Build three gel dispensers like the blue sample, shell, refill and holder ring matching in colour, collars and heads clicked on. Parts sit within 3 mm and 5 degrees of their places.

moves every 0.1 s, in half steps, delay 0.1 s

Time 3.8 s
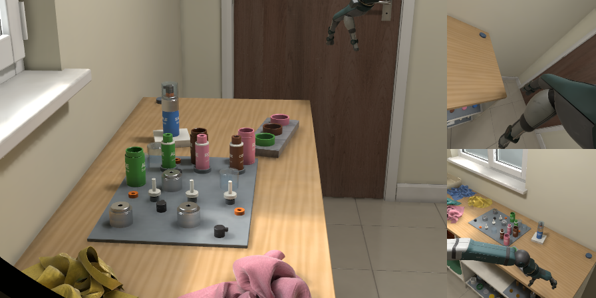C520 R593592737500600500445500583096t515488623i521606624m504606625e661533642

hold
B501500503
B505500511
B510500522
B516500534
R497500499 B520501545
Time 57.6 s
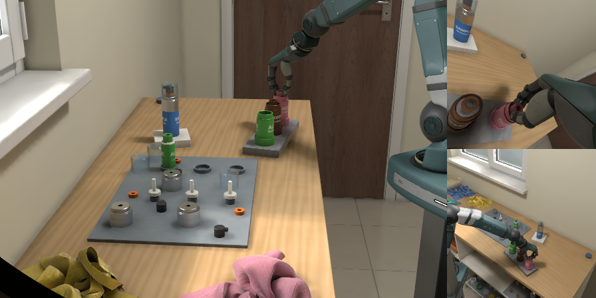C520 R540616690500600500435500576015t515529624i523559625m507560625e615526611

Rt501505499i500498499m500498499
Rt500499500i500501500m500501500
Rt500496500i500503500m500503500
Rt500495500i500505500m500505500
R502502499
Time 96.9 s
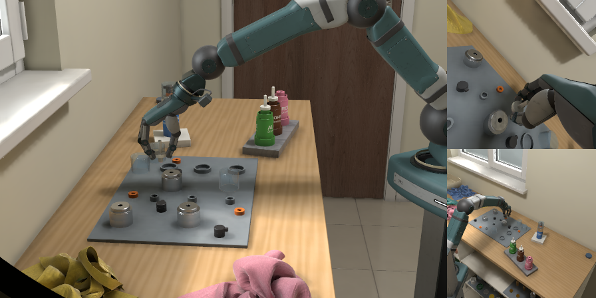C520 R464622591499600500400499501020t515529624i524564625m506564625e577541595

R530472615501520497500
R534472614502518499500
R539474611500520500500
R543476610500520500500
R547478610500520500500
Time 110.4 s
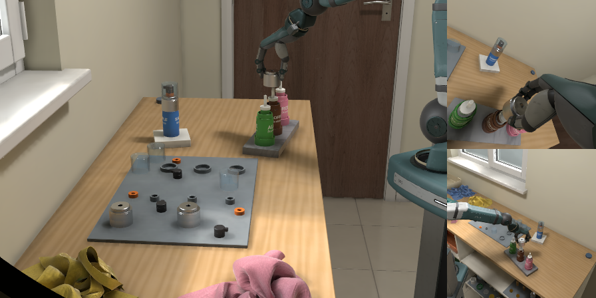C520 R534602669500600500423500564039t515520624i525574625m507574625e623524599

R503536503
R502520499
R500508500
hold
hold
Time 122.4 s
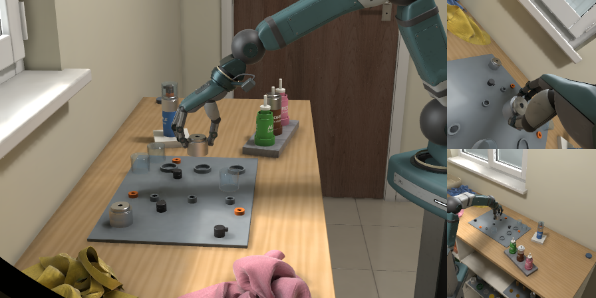C520 R486613584500600500400500496039t515520624i525574625m505574625e599529594

R535466607502520499500
R541468604502522499500
R544468603500522500500
R548470601500522500500
R555470601502522499500t505536488i497480495
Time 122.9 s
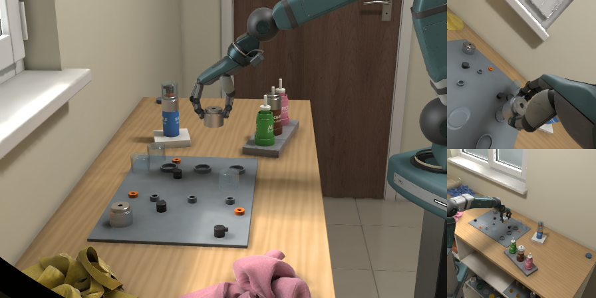C520 R496604609499600500401499515039t515520624i525574625m505574625e610526597

R558472600501522497500
R563472596501522497500
R567474594502524499500
R571478593500524500500
R571484584500524500500
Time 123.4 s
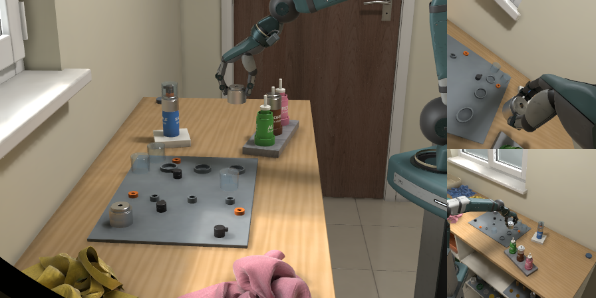C520 R512598632499600500406500534039t516519624i524574625m505573625e622524597

R570490574501522497500
R560502560502518499500
R548514546502514499500
R529532530
R513546516
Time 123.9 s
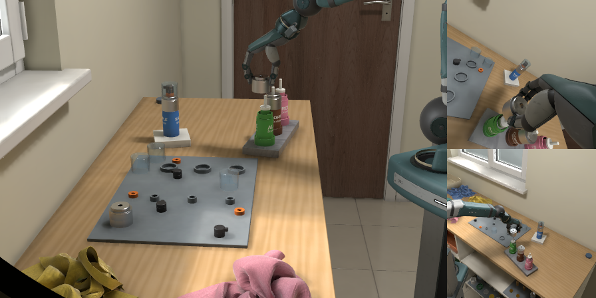C520 R526598647499600500413499549039t516519624i524574625m505573625e628524595

R505550507
R501538504t502536488m501483494
R501520502
R500508500
hold
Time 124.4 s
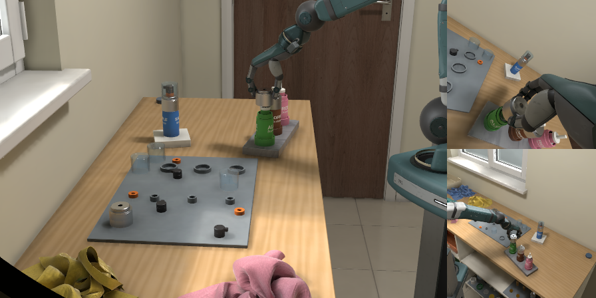C520 R527607648500600500413500549039t515519624i524574625m506573625e626524596

hold
hold
R500502500
R503504501
R503506501
R503506501
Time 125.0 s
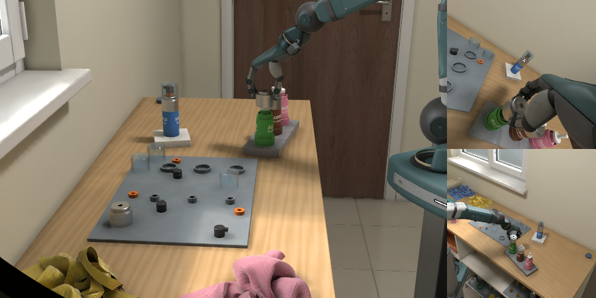C520 R527608648500600500413500549039t515519624i524574625m506573625e626524596

R500508500
R500510500
R500510500
R500510500
R500510500
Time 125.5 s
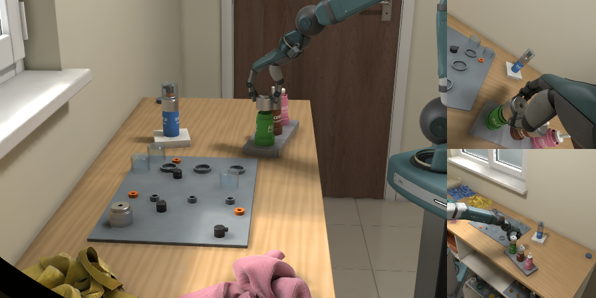C520 R527610648500600500413500549039t515519624i524574625m506573625e625524596

R500510500t504536488
R500510500
R500510500
R500510500
R500510500
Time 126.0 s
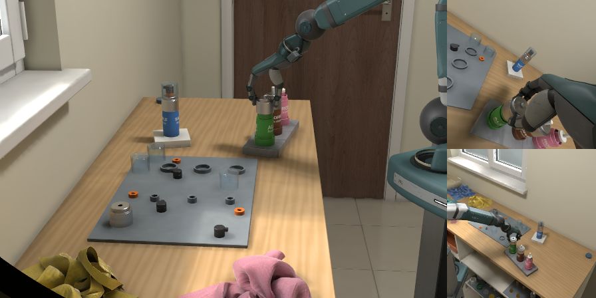C520 R527613648500600500413500549039t515519624i524574625m506573625e624524597

R500512500
R500512500
R500510500
R500510500
R500510500
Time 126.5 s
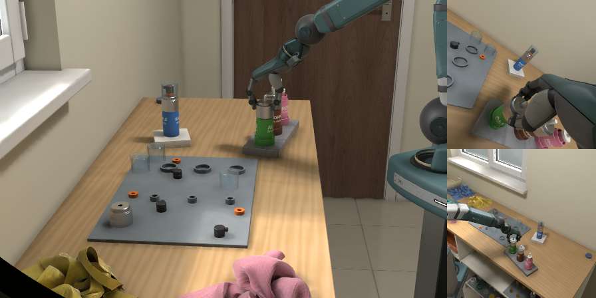C520 R527615648500600500413500549039t515519624i524574625m506573625e623524598

R502512499
R502516499
R500520500t505536488
R500524500
R502528499t504537487i498481495
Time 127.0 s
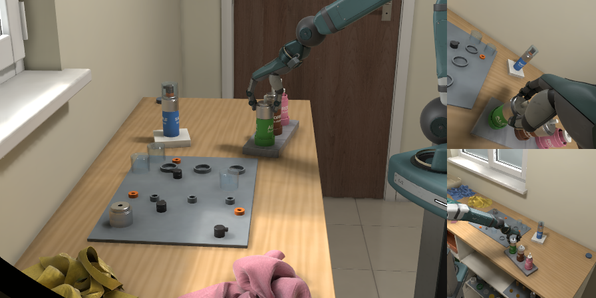C520 R527616648499600501413499549039t515519624i524573625m506573625e623524598

R502530499
R502532499
R498502501500500500500
R500500500499500498500
hold
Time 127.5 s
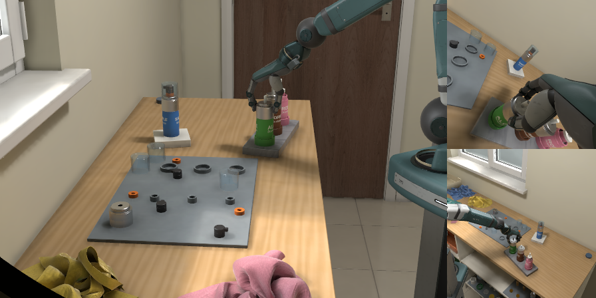C520 R527616648499600501413499549039t515519624i525573625m507573625e623524598

hold
hold
hold
R500500500500500500500
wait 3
Rt503532491i497485497m499485496
Rt501514498i499494499m500494499
Rt500499500i500501500m500501500
Rt500497500i501502500m500502500
Rt500496500i500505500m500504500
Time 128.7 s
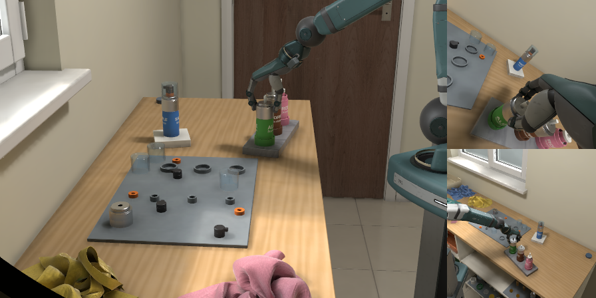C520 R527616648499600501413499549042t514517624i525574625m507574625e623524598

Rt501494500i500507500m500507500
Rt501496500i499505500
Rt501499500i499502500m500502500
R500498500t500498500i499503500m500503500
R500484500499500498500
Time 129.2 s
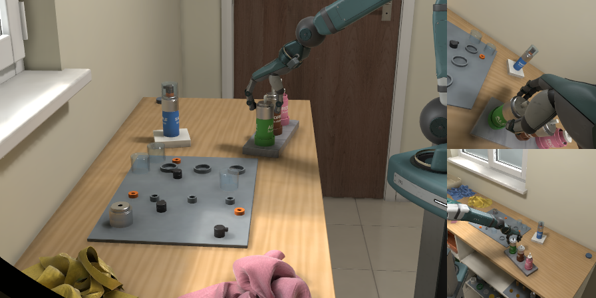C520 R527616648499600501413499549053t515512624i524581625m507581625e623524598

R502462499
R502442499
R499432498
R484440491500498500500
R464456484499494498500
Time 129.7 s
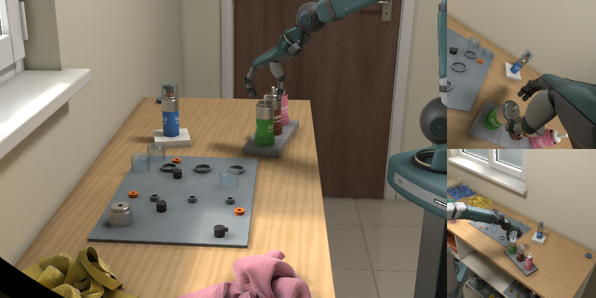C520 R527604648500600500413500549058t515510624i524583625m507583625e627524595

R437476471499488498500
R415488458500482500500
R404498445500480500500
R402506435500478500500
R403512428501478502500
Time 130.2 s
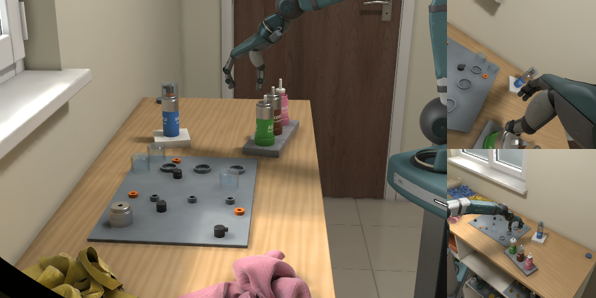C520 R509599639501600500407501537058t515510624i524583625m507583625e614525600

R406514423499480503500
R409514420499480503500
R413518416499480503500
R418518412499480503500
R421520408499482503500
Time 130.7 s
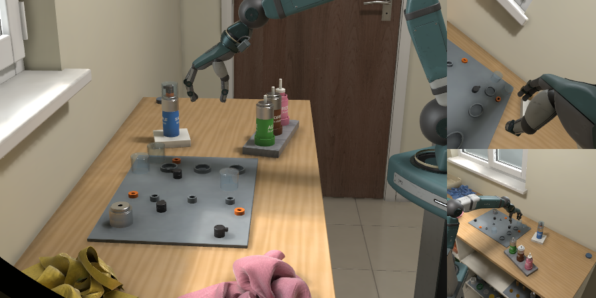C520 R486603620501600500402501520058t515510624i524583625m507583625e597530600

R425520407499482503500
R430522403500482500500
R435524399500482500500
R437524398501482502500
R442524396499482503500
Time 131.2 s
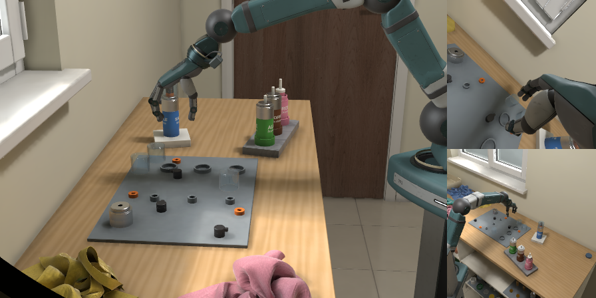C520 R468608597501600500400501503058t515510624i524583625m507583625e581538596

R446526394499482503500
R450528393499484503500
R453528392498484501500
R459528389500484500500
R463530390501484502500
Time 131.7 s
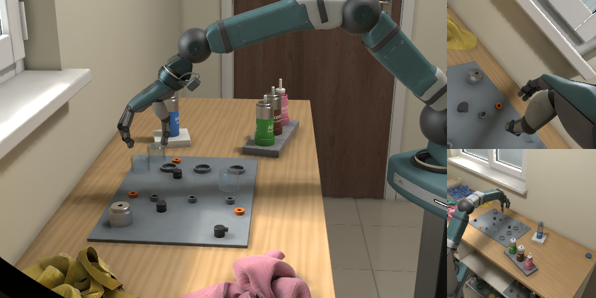C520 R455615571501600500401501489058t515510624i524583625m507583625e568549587

R466532391499484503500
R471534393499486503500
R476536406498488501500
R482538421500490500500
R490536448501492502500
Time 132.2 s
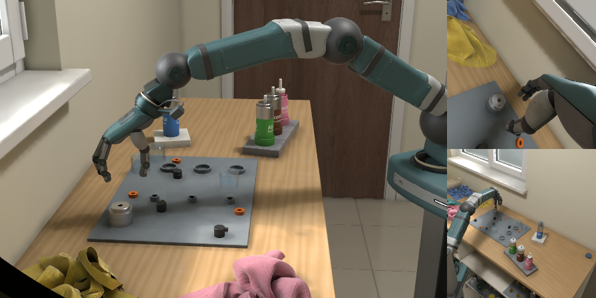C520 R447623545501600500403501476058t515510624i524583625m507583625e559563577

R495534472
R500520489
hold
R499500498500500500500
R500500500
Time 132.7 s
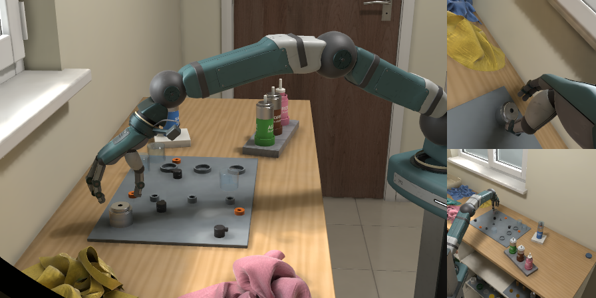C520 R446629540500600500404500473058t515510624i524583625m507583625e558566575

R500502500
R500518500
R500536500
R500548500
R500540500
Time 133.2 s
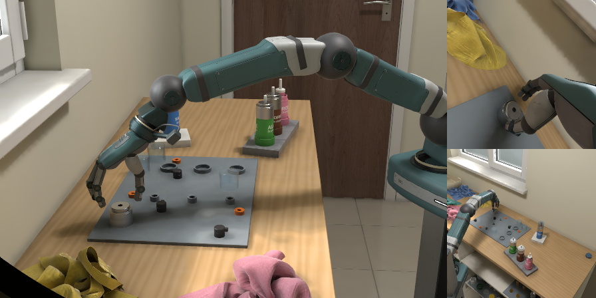C520 R446634540500600500404500473058t515510624i524583625m507583625e557567575

R500524500
hold
R500502500
Rt500504500i500496500m500497500
Rt500506500i500495500m500495500
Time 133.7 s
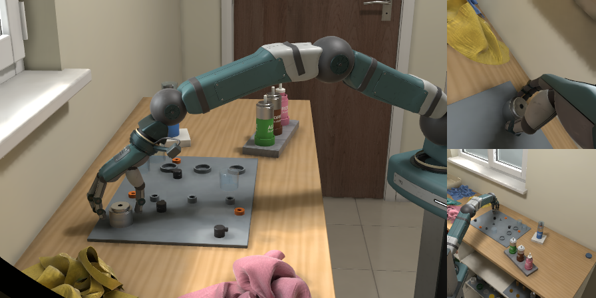C520 R446638540500600500404500473058t515510624i524583625m507583625e556568574

Ri500495500
Rt500505500i500495500m500495500
Rt500504500i500495500m500495500
Rt500504500i500495500m500495500
Rt500499500i500501500m500495500
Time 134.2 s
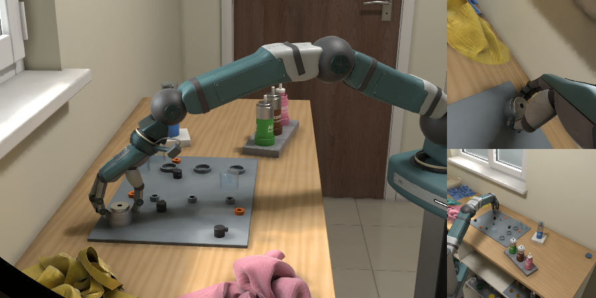C520 R446638540500600500404500473044t515516625i524576625m507576625e556568574

Rt500504500i500499500m500499500
Rt501519497i499492499m500493498
Rt503533491i498485497m499487495
R500498500t503536488i498482496m499483494
R500482504t503536488i498480496m499481494
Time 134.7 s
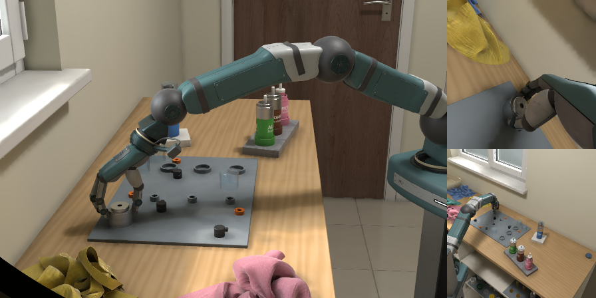C520 R446638540500600500404500473040t515520624i524575625m506574625e556568574

R499462509500502500500i498480495
R500446532500506500500
R501442558500508500500
R504444582500512500500
R506450597500514500500
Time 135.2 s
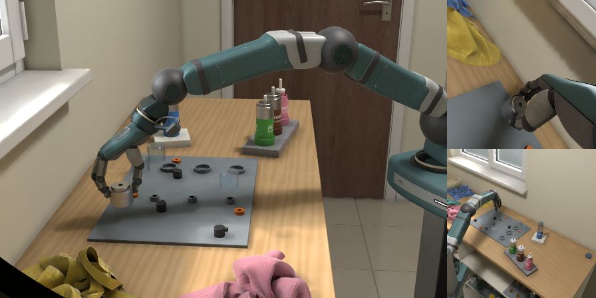C520 R446626550500600500402500478038t515520624i524575625m505572625e559561579

R509456606500516500500
R511462612500516500500
R516464612500516500500
R518468613501518497500
R523470613501518497500
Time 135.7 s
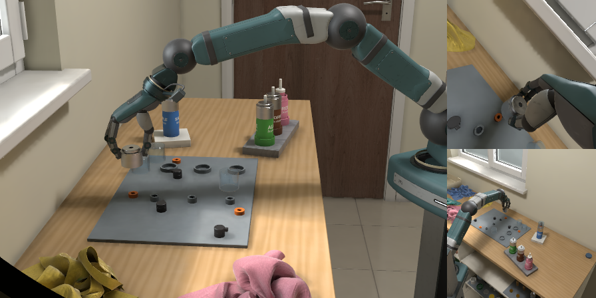C520 R450616577500600500400500493038t514520624i524575625m505572625e566551590

R527472614500518500500
R531472612500518500500
R535472611502518499500
R537476612502518499500
R541476611502518499500
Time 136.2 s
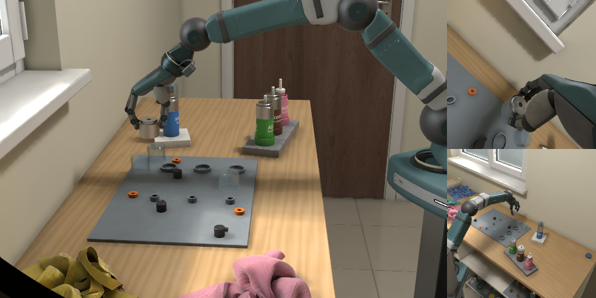C520 R458610605500600500400500509038t514520624i524575625m505572625e574543599

R547476608500518500500
R550478607500518500500
R554478606499518498500
R558480604501520497500
R563480600500520500500
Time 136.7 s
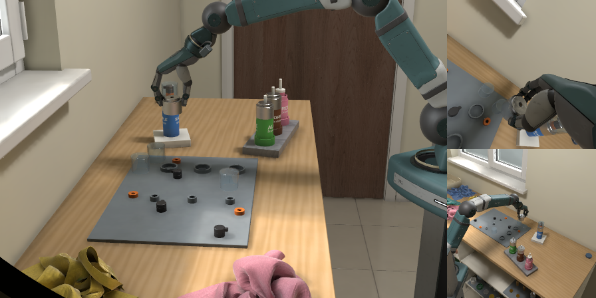C520 R471604631500600500403500525038t514520624i524575625m505572625e584537606

R566480599500520500500
R570480597502520499500
R573484594501520497500
R577484592501520497500
R580484589500520500500
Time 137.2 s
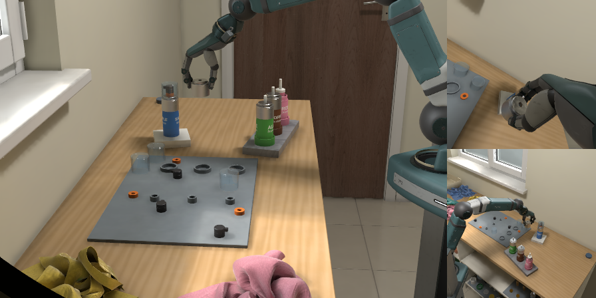C520 R488600655500600500409500542038t514520624i524575625m505572625e595532610

R585484585500520500500
R590486581500520500500
R593488578499522498500
R594488575499522498500
R599490571502522499500
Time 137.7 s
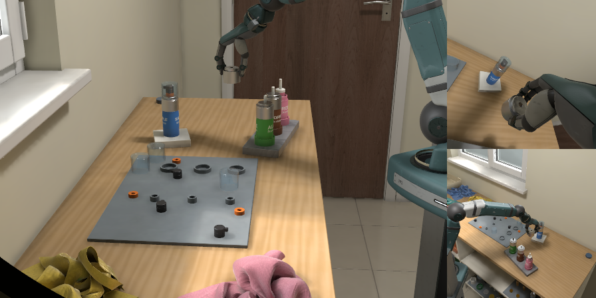C520 R510596674500600499419500559038t514520624i524575625m505572625e607528610

R601492566502522499500t504536488i497479495m501484495
R602496559499522498500
R600500553499522498500
R588508545501518497500
R571514534502514499500
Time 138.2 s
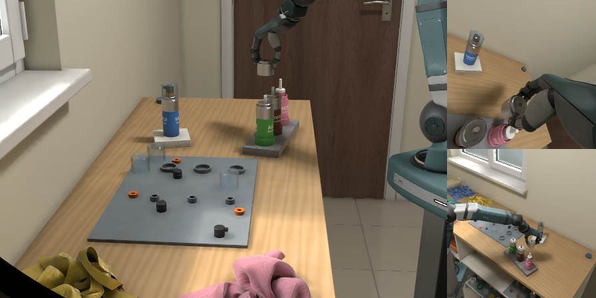C520 R534596687500600500431500573038t514520624i524575626m507573625e617525607

R545530523500510500500
R524546512
R510550505
R505542502
R503526501
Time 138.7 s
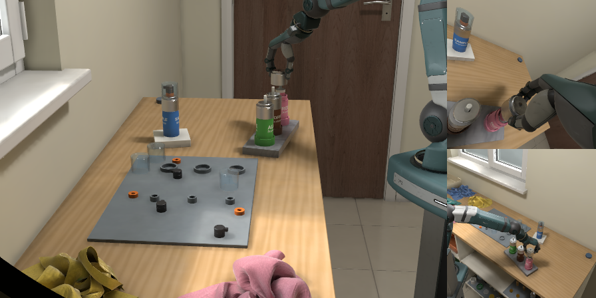C520 R541606690500600500435500576038t514520624i524575626m507573625e617525607

hold
R500500500500500500500
R500498500
hold
R501502502
R503504501
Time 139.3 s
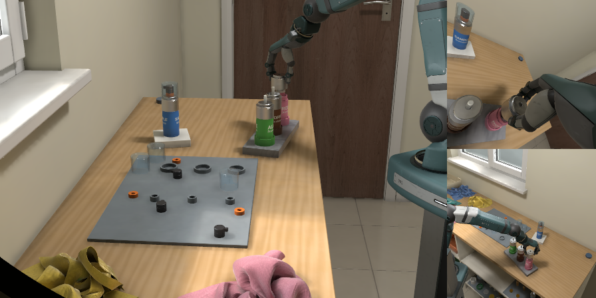C520 R541607690500600500435500576038t514520624i524575626m507573625e617525608

R505506502
R505506502
R503508503
R501510502500500500500
R500510500t505536488i497479494m499484494
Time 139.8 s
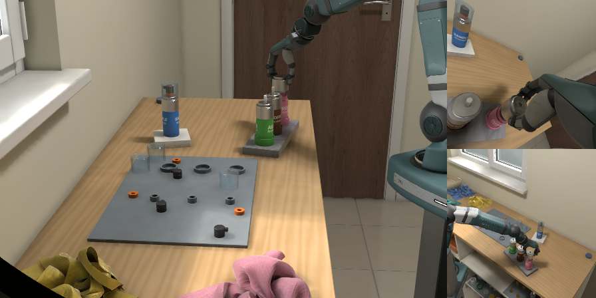C520 R541609691500600500435500576038t514520624i524575626m507573625e617526608

R500510500
R500510500
R500510500
R500510500
R500510500
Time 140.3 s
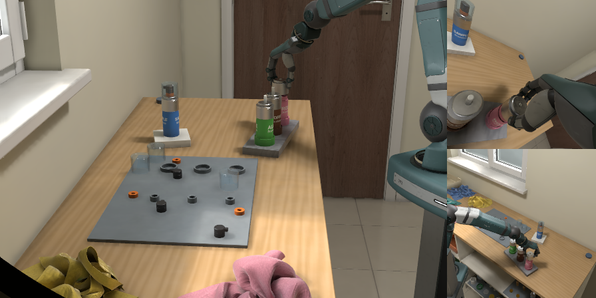C520 R541611691500600500435500576038t515520624i524574625m506572625e616526609

R500512500
R500510500
R500510500
R500510500
R500510500
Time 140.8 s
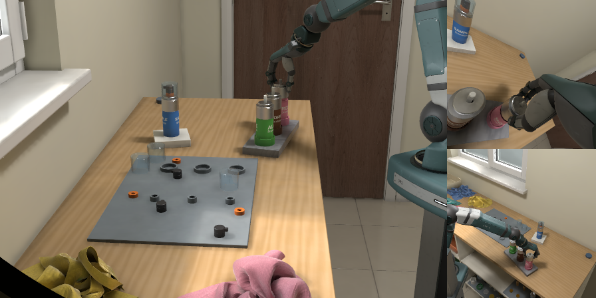C520 R541614691500600500435500576038t515520624i524574625m506572625e615526610

R500510500
R500510500
R500512500
R500516500
R501520497
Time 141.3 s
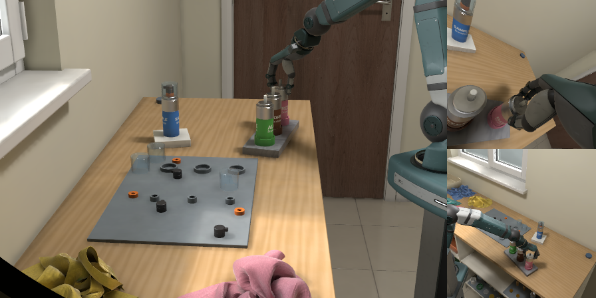C520 R541615691500600501435499576038t515520624i524574625m505572625e615526610

R501524497
R500528500
R500530500t504536488i498481496m500484495
R499532498
R501534497
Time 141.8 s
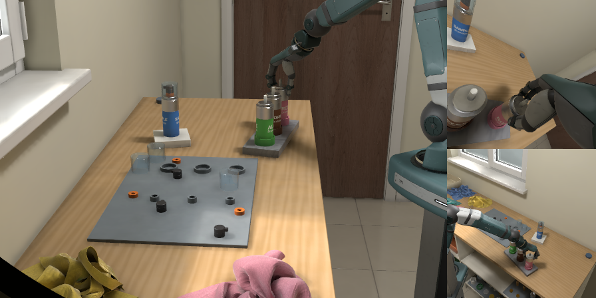C520 R541616691499600501435499576038t515519624i524574625m505571624e615526611

R498502501499500498500
hold
R498504501
hold
hold
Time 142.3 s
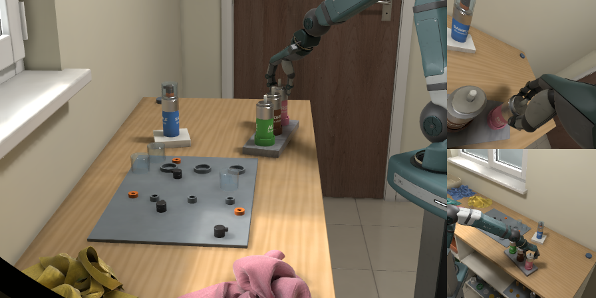C520 R541616691499600501435499576038t515519624i524574625m505572625e615526610

hold
R500500500500500500500
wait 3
Rt503528492i498485497m500488496
Rt501510498i499495499m500496499
Rt500499500i500501500m500501500
Rt500497500i500503500m500503500
Rt500496500i500505500m500505500
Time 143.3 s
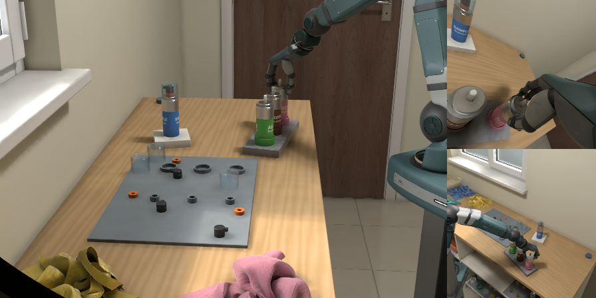C520 R541615691499600501435499576042t515517624i524575626m505573625e615526610

Rt500494500i500507500m501508500
Rt501496500i500504500m501506500
Rt501499500i499500500m501503500
R500498500t500497500i499502500m501503500
R502488499497500499500t500498500
